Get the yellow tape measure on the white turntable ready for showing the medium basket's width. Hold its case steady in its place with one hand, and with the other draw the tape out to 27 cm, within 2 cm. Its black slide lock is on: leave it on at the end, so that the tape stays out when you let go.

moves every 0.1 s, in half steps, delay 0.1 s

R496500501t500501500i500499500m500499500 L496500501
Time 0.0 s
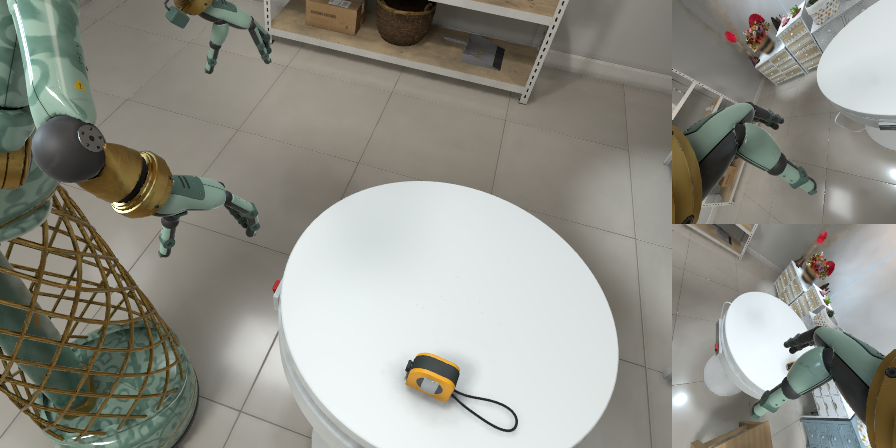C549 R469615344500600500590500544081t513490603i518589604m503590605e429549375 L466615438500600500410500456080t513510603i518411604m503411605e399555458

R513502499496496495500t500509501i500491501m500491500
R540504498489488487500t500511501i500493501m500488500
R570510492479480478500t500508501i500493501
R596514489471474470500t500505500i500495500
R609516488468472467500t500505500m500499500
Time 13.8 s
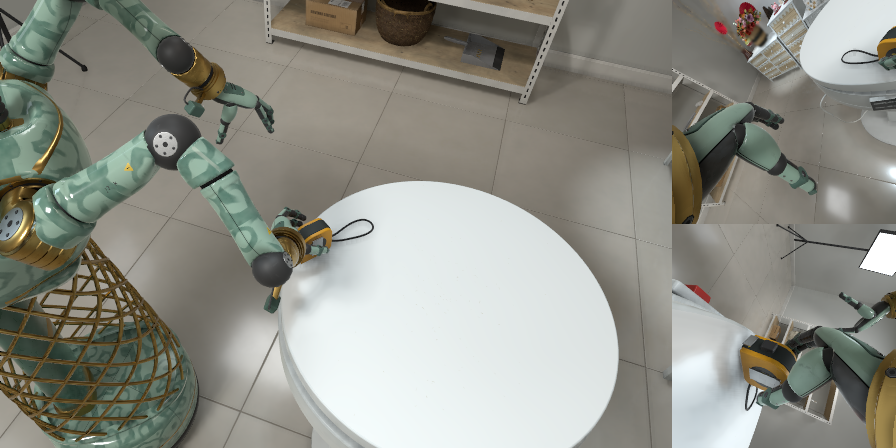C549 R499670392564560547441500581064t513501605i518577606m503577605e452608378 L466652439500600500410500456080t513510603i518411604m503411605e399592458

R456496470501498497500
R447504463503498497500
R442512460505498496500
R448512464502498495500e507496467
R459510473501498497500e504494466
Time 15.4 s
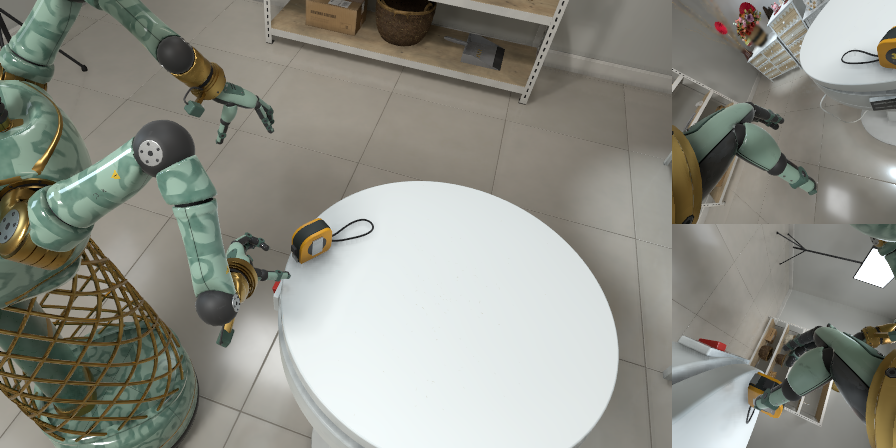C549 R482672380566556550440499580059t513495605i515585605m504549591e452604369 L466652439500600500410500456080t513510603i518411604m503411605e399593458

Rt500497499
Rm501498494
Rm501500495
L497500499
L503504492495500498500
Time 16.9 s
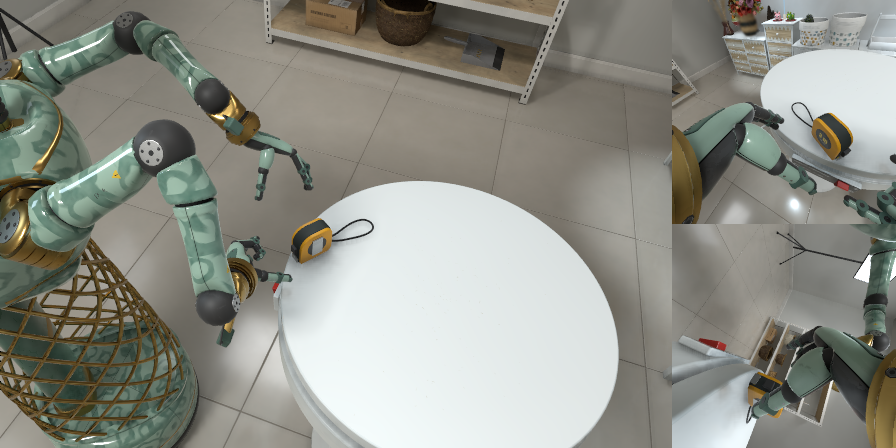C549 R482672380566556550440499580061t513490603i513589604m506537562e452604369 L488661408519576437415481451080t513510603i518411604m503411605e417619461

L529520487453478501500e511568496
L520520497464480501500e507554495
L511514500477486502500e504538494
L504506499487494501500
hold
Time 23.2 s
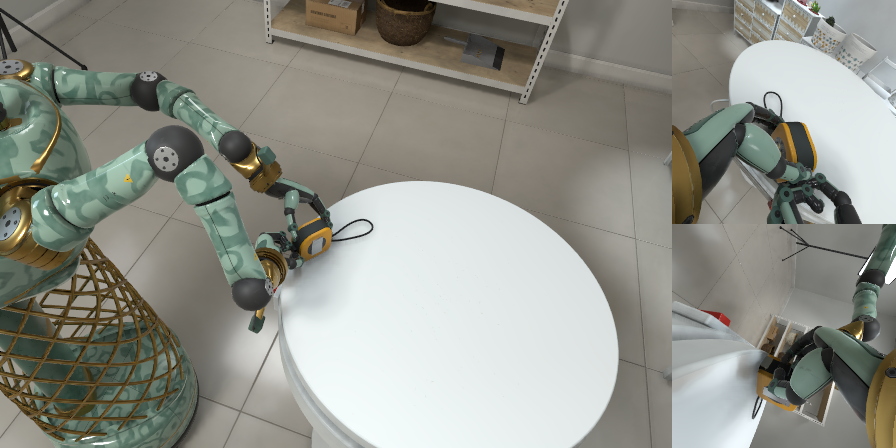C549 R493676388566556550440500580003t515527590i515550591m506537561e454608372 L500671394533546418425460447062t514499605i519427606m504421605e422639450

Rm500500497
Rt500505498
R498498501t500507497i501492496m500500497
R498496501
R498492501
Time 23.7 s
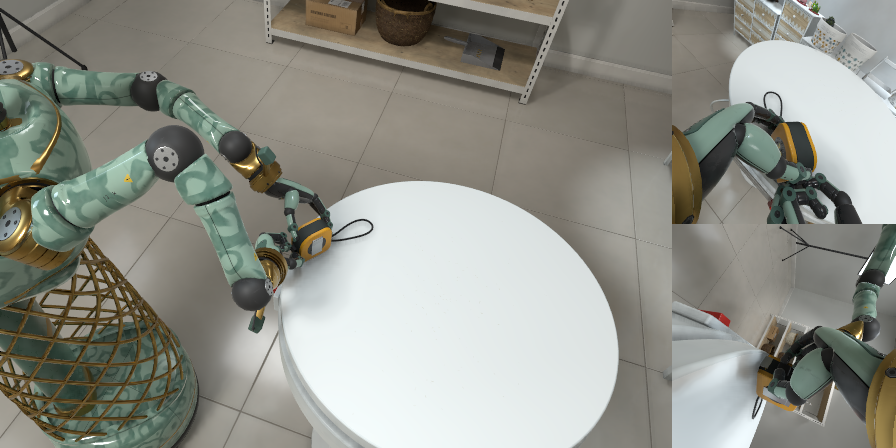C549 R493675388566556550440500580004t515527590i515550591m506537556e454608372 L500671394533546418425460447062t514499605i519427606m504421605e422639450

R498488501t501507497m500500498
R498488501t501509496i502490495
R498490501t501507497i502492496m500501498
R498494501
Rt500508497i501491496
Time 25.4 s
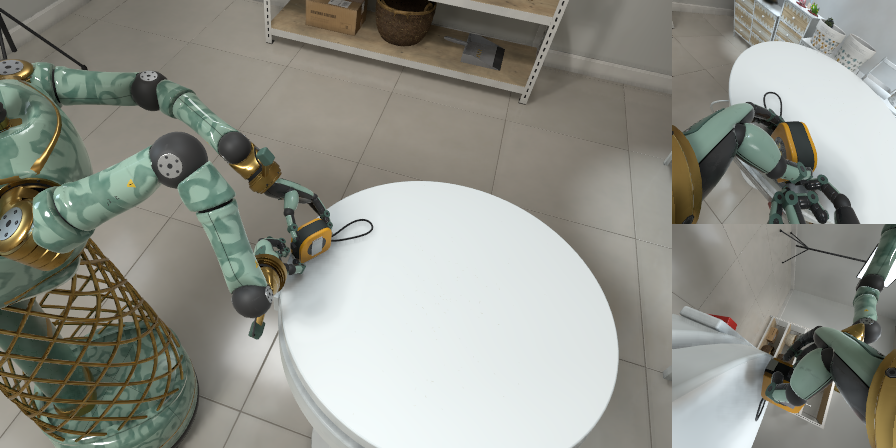C549 R492678386566556551439500579012t515522590i514557591m506537556e456610371 L500671394534546418424461447062t515498605i519427606m505421605e422639450

R504512505i500499500m500499504
R506504504i500499500m500499504
R507502506
R505500507
hold
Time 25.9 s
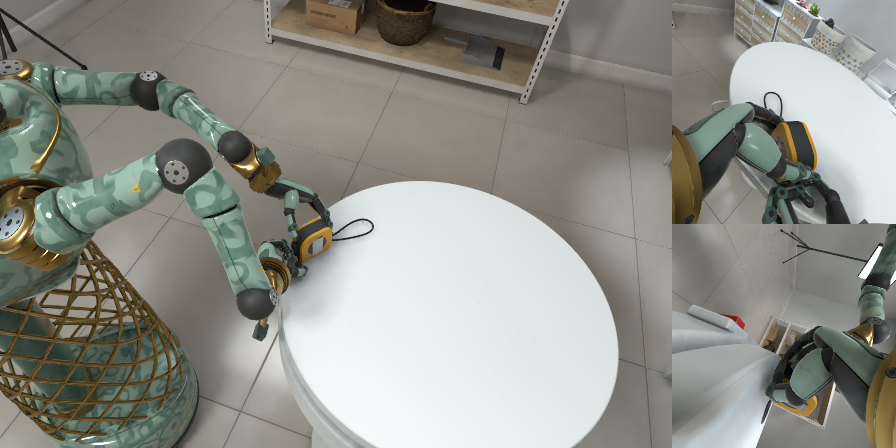C549 R494681387565556551439500579011t515523590i514556591m506536562e457612371 L500671395534546418424462447062t515498605i519426606m505421605e422639450

Rt499499501 L494506496
Rt499499502 L494506496501500502500
hold
hold
Rt500504501i501495501
hold
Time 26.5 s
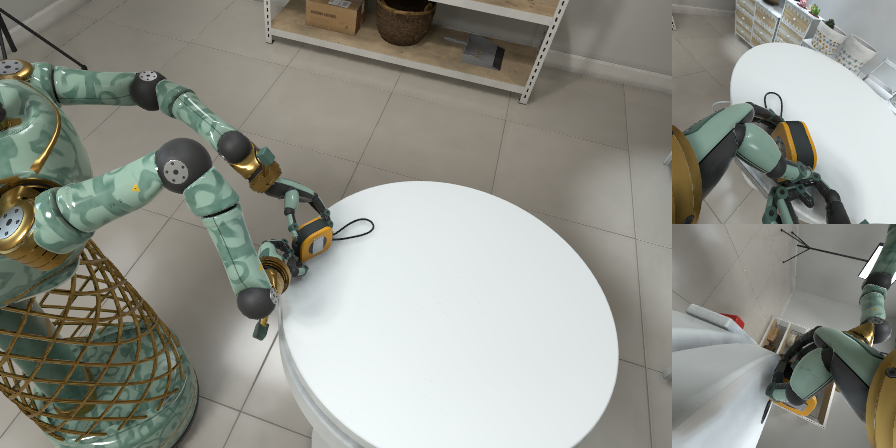C549 R494681387566556551439500579010t515523590i514556591m506536562e457612371 L500671395534547419425462446062t515498605i519426606m505421605e422639450

hold
Ri499501500
Rt499502500
Rt499497499i500499499
Rt499503498i501492497m500500499
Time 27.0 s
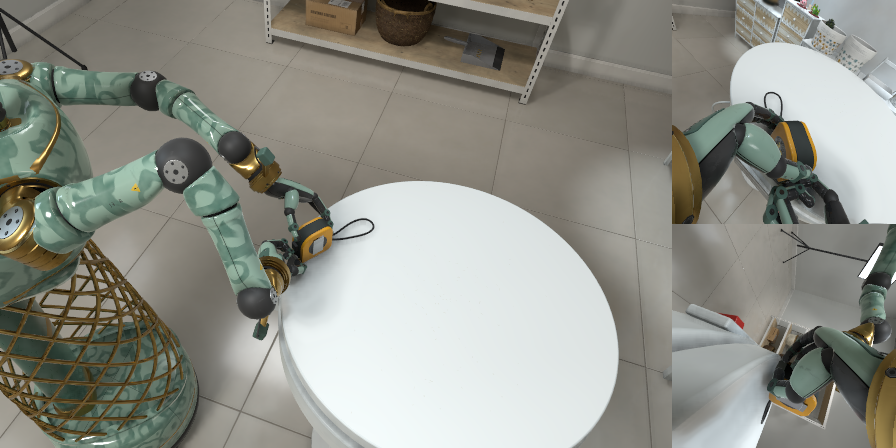C549 R494681387566556551439500579005t516527591i515554592m506536562e457612371 L500671395534547419425462446062t515497605i519426606m505420605e422639450

Rt500508495i502487494m500500497
Rt501513494i503484492
Rm500500497
Rm500500497
hold
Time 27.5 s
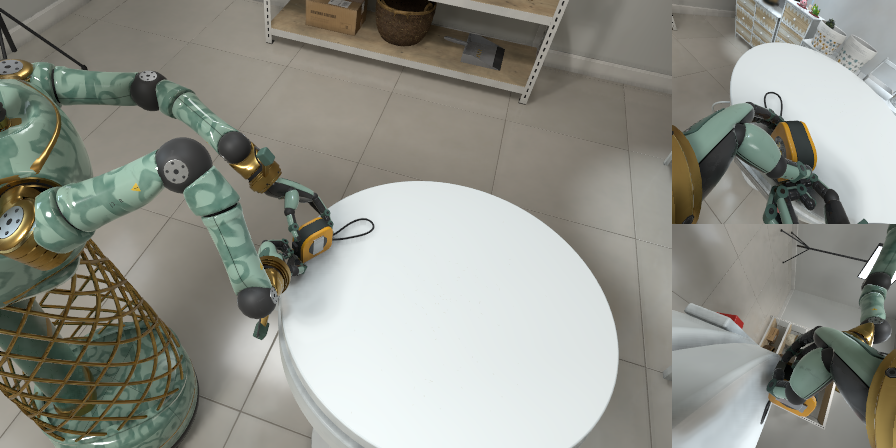C549 R494680388566556551439500579006t516526590i516553591m506536559e457612371 L500671395534547419425462446062t515497605i519426606m505420605e422639450

Rt500514493m500500497
hold
hold
R497502497m500500498
R491502493
R480502488
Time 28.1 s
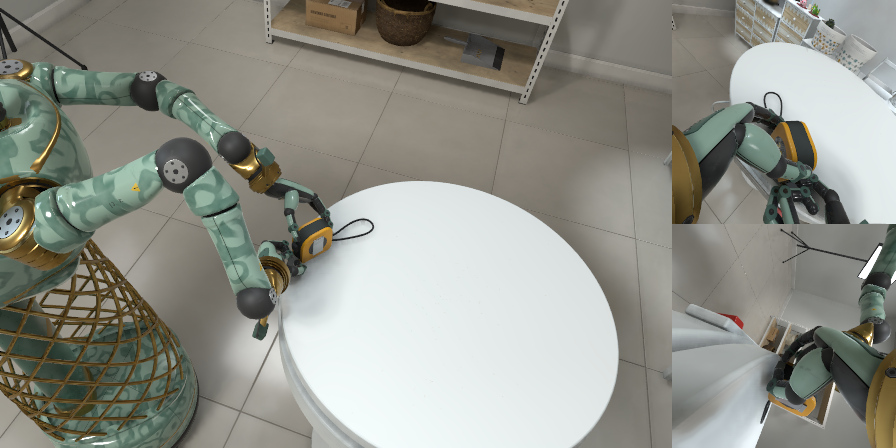C549 R494680387566556551439500579006t516526590i516553592m506536555e457612371 L500671394534547419425462446062t515498605i519426606m505421605e422639449

R471502481m500501499
R462502474
R451502467
R439502459
R430502452
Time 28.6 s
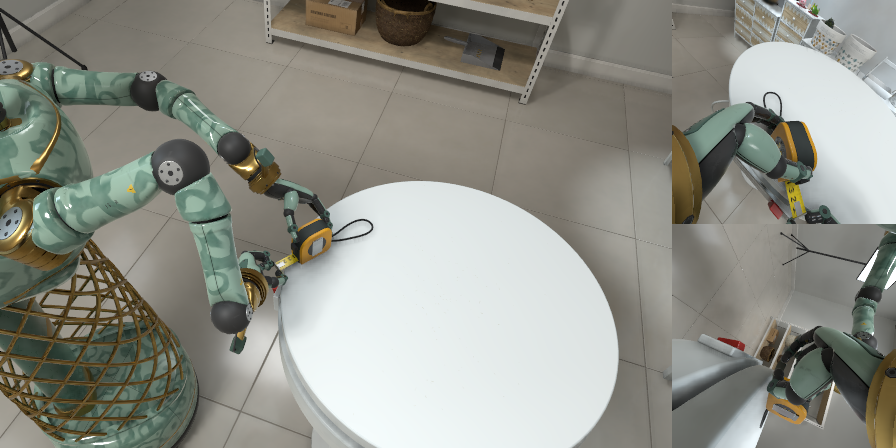C549 R484680380566555551439500579006t515526591i516552592m506537553e457611369 L500671394534547418425462447062t515498605i519426606m505421605e422639450

R427502449e501496459
R426502447e499494447
R424502448
R424502448
R427502449e498506439
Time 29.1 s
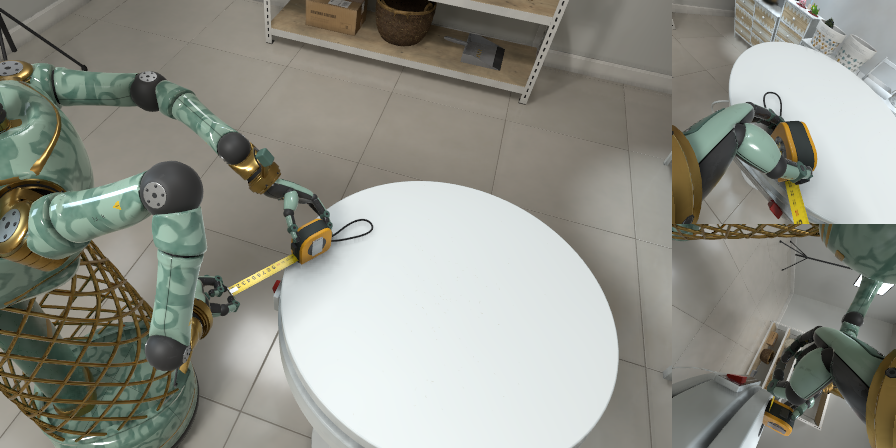C549 R467680368566555551439500579006t515526591i516552592m506537553e457610357 L500671394534547418424462447062t515498605i519426606m505421605e422639450

R424502448e490504429
R424502448
R424504448
R431502456
R443502464
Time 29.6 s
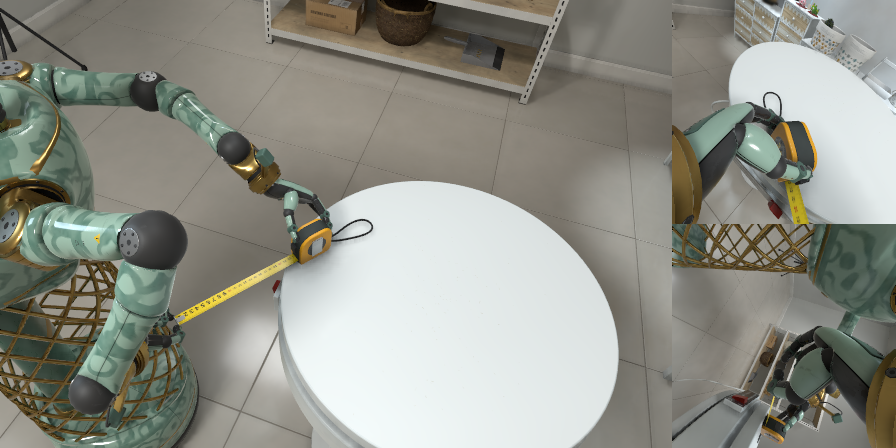C549 R446681352566555551439500579006t515526591i516552592m506537553e455613340 L500671394534547418424462447062t515498605i519426606m505421605e422639450

R459502473
R474500482
R484500491
hold
hold
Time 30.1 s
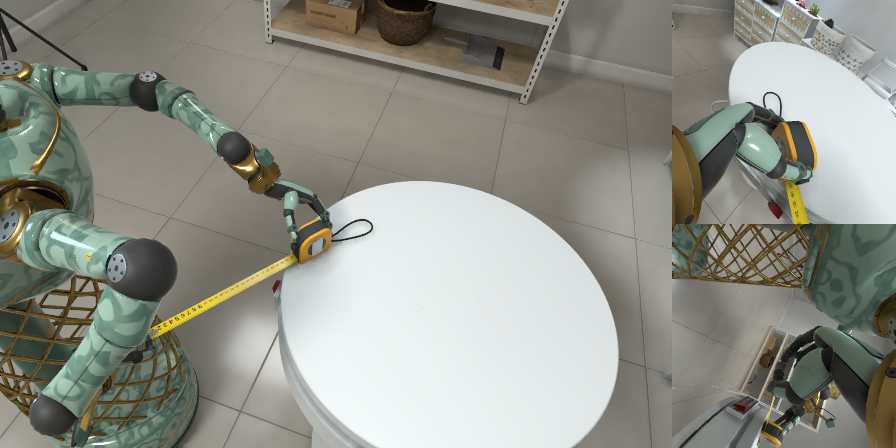C549 R438681347566556551439500579006t515526591i516552592m506537553e453616333 L500671394534547418424462447062t515498605i519426606m505421605e422639450

hold
L494506502501500497500t499471497i498515499m499511500
L494506500506500493500t499476498i498512500m499509500
L494510500510500488500t498480499i498509500m499508500
Rt502514492i502486492m500500499 L491512499513500484500t498482499i499508500m499507500
L491514499516500481500t496484500i499507500m499506500
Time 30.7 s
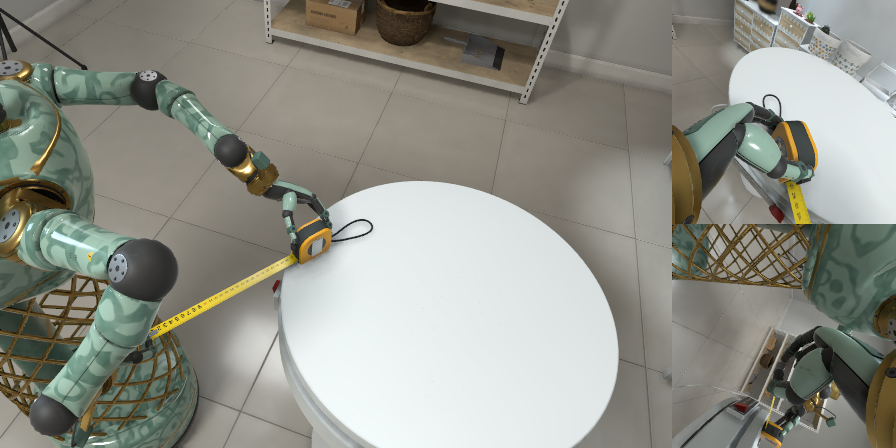C549 R438681347566556551439500579006t515526591i516552592m506537553e453616333 L500671394537548420422469446062t518498605i518426606m504421605e422639451

L493516498516498481500t494486500i499506500m499505500
L493516498515498483500i499506500
L494516500512500487500t491487500i499505500
L496512501m500504499
L496510501503498497500
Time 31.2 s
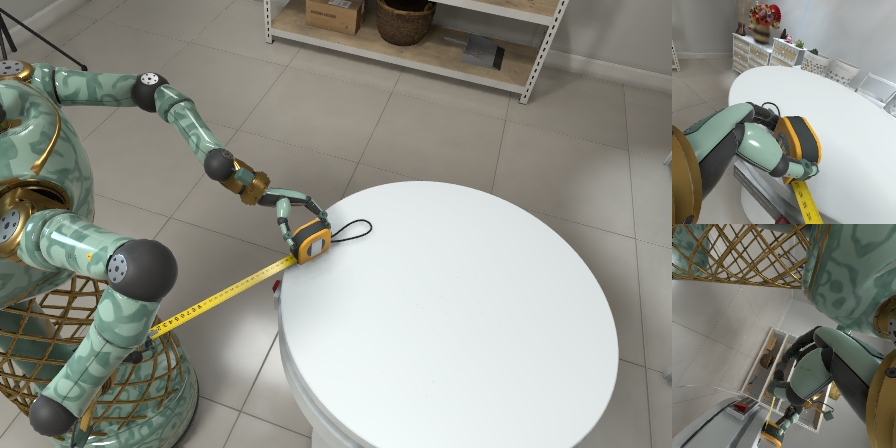C549 R438681347566556551439500579006t515526591i515552592m506537552e453616332 L499673393543550425419486443063t523499604i518424606m504422606e422641452

Lt489488501i499506500m500503500
hold
Rt502511494i502489494 Lt493489501i499506500
Rt501504498i501496498 L499506503t492493502i499502501m499501500
Rt500499500i500501500 L499502503t490501502i499496501m499497500
R495498498t500498500i500502500 L496500501t492506501i499495501m499493500
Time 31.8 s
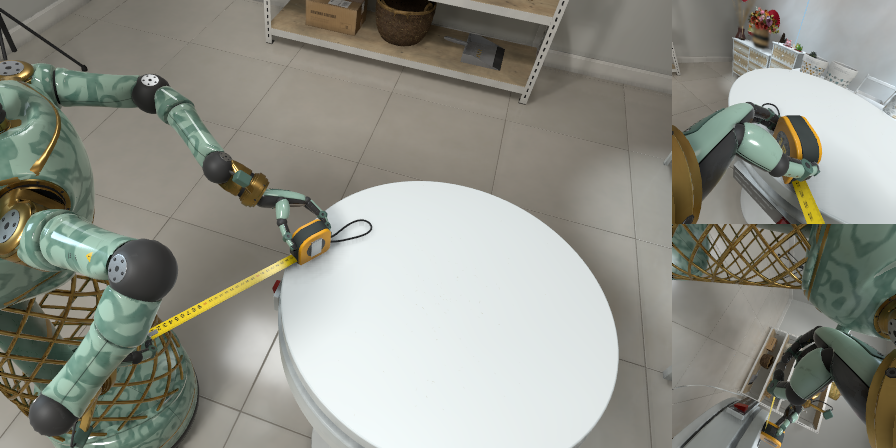C549 R438681347566556551439500579006t515526591i515552592m506537552e453616333 L499673393545550426418489443064t524500604i518423606m504422606e421642451

R492492495t499496501i499504500 L496494501t492506499i500492499m500493500
R492474497t499495500i499505500 L498488501t490506499
R496454501t498489500i498512499m500499504e497468520 L496480501t490504498
R518440519t498485503i498519504m500498506e489438543 L494464502t492503499
R542436537t499486507i499516507m500498506e478416564 L494450502500500500500t499500500
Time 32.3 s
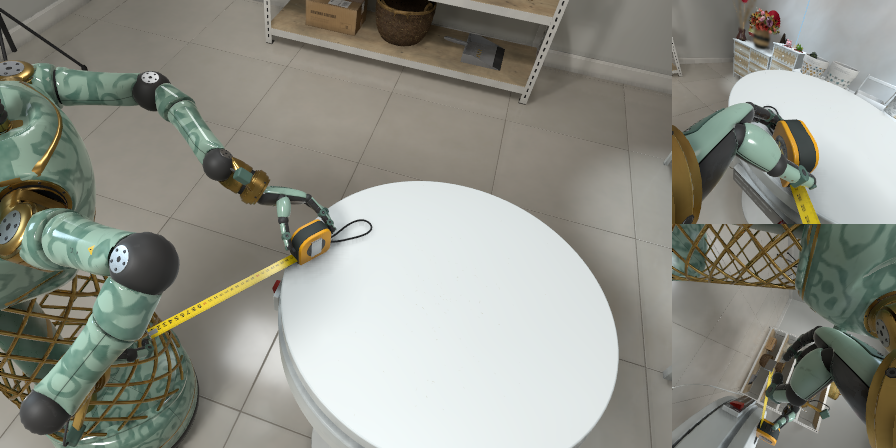C549 R438675346565556551439500579015t514520591i514558592m506537553e452613335 L499671393545551426419489443080t513507604i518415605m503415606e422640452

R563452553500500500500t500488506i500510506m500500505e469420570 L490446508t502499501
R579474560t500493504i500505504m500501504e467438560 L486448518
R586488563498502501500t500495502i500503501e476460554 L477452535
R586494563m500501502 L467454549
R585494566500502500500 L462456557
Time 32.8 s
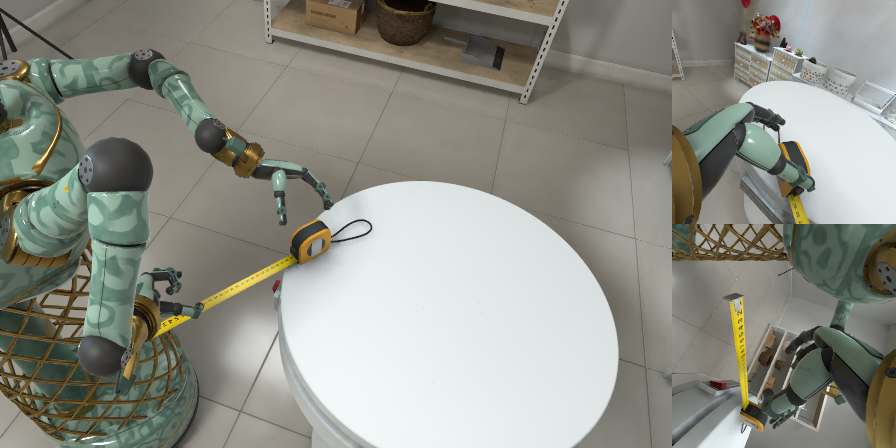C549 R456665359565557550439501579040t513504598i513576599m506536561e445594352 L496657397545551427419489443080t512507604i518415605m503414606e420631458

R585496566501504502500 L462462557
R587496565499504503500 L467468547e475486546
R585496564 L473474536
R575498557 L480482527
R564498548502502499500 L486486518
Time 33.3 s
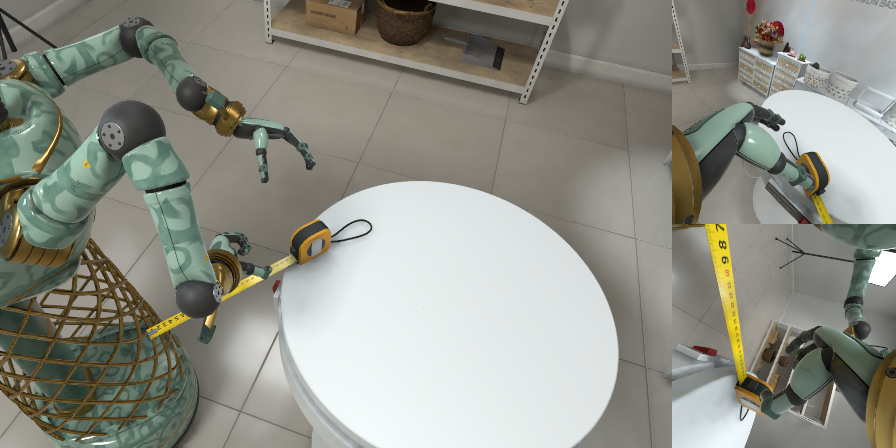C549 R480664377564560548440501580042t513502599i513577599m506537562e446595367 L488647411545551427419489443080t512507604i518415605m503414606e413624472

R549498537500502500500 L491492510
R532498526500502500500
R515500516
R504500505
R498500501
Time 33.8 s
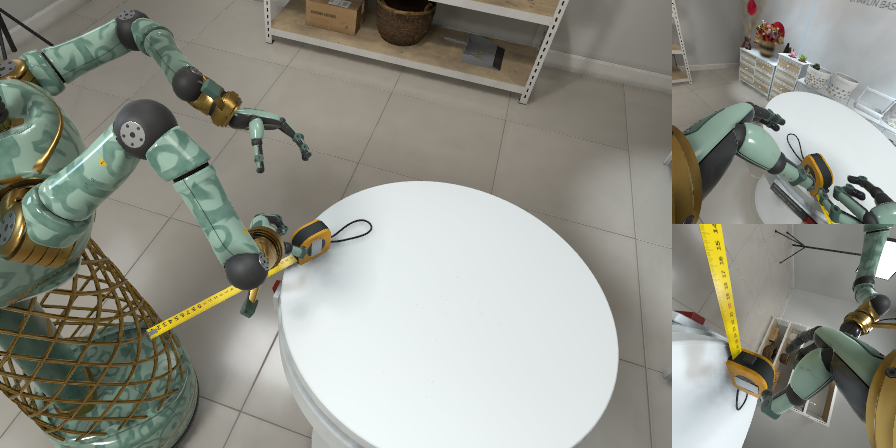C549 R492663386564560547440500580042t513502599i513577599m506537562e447598371 L486646413545551427419489443080t512507604i518415605m503414606e411623474

hold
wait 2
L498500501
L501500502
hold
hold
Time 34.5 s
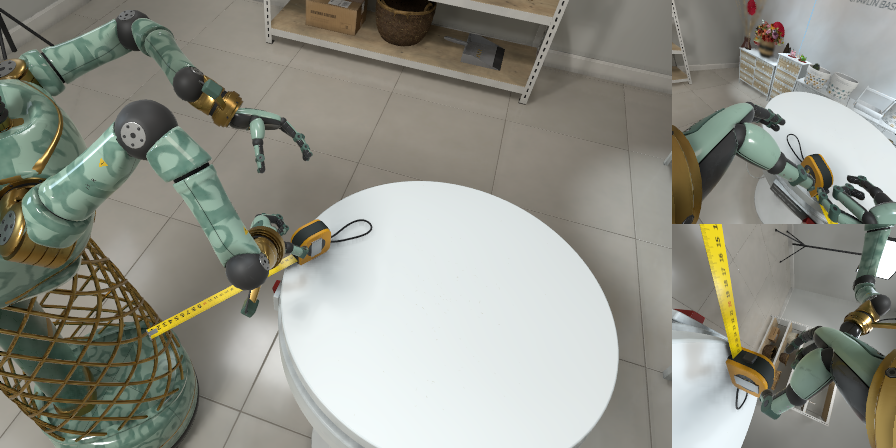C549 R492663386564560547441500580042t513502599i513577599m506537562e447598371 L487646414545551426419489443080t512507604i518415605m503414606e411623474

hold
Ri500500501m500500501
Rt500497502i501503503m499500510
Rt500492505i503508505m498508527
Rt501489505i504510505m498531540
Rt502491503i504508503m499551533
Rt500496500m500546517
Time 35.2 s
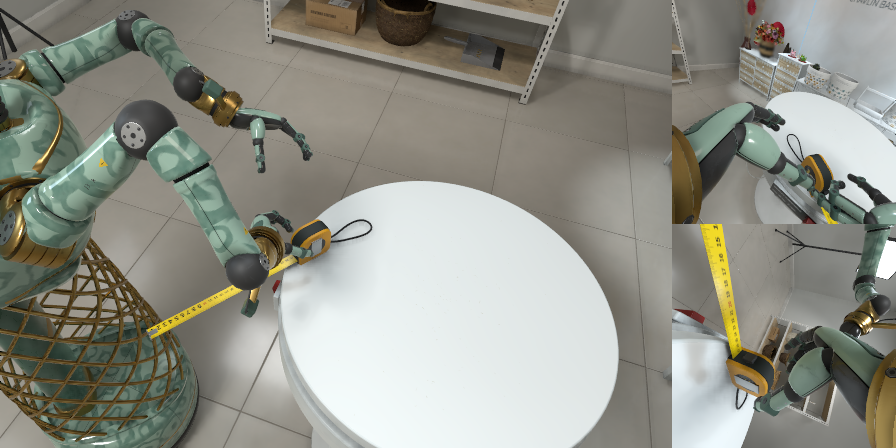C549 R492663386564560547441500580063t513493604i516587604m503551596e447598371 L487646414545551426419489443080t512507604i518415605m503414606e411623474

Rt499498500i501501500m500524503
Rm500510499
hold
hold
hold
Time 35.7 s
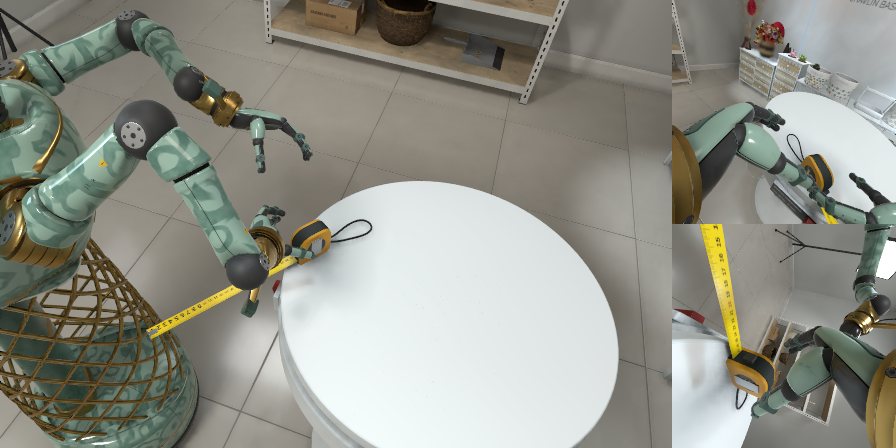C549 R492663386564560547441500580081t513490603i518589604m503588605e447598371 L487646414545551426419489443080t512507604i518415605m503414606e411623474

R504506505t500507501i500497501m500497500
R512514510t500516501i500488501m500488500
R519520516m500488500
R522524517500502500500t500506500i500489500m500488500
R519522516t500504500i500497500m500495500
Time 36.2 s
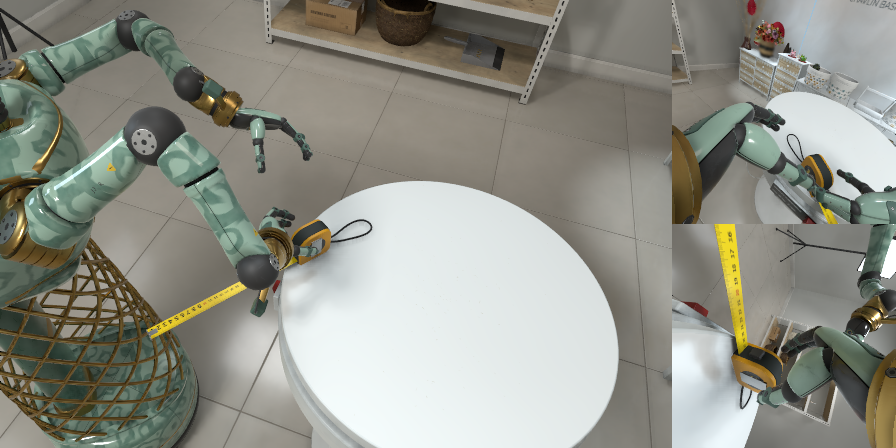C549 R495667388564560547441500580061t513504604i517577606m503578605e449601372 L487646414545551427419489443080t512507604i518415605m503414606e411623474

R514516514i501500500m500499500
R508510510t500507500i500499500m500499500
R507508506t500501500m500498500
Rt500505500i500498500
Rt500498500i500498500
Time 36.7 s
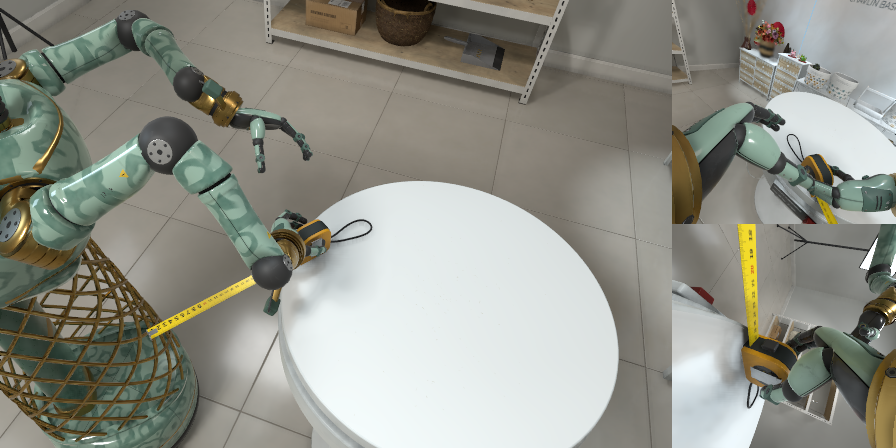C549 R499671391564560547441500581054t513508605i518575606m503574605e452605373 L487646414545551427419489443080t512507604i518415605m503414606e411623474

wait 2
Rt500509500i500493500m500492500
Rt500512500i500489500m500488500
Ri500489500m500488500
Ri500491500m500492500
Rt500505499i500497499m500499499
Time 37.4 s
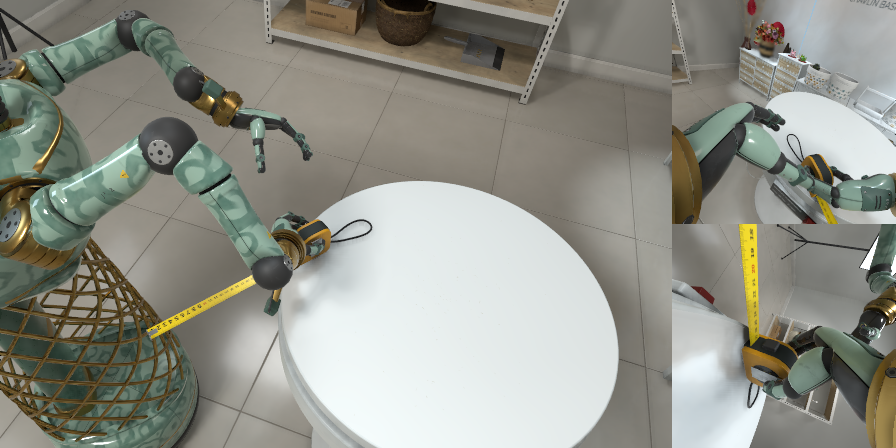C549 R499671391565560547441500581035t513516605i518564606m504563605e452605373 L487646414545551426419489443080t512507604i518415605m503414606e411623474

Rt501517496i500491498m500496498
Rt502528491i499485496m500493497
Rt502528490i499483495m500491497 L496500500
Rt503529490i499480494m500488497
Rm500487497
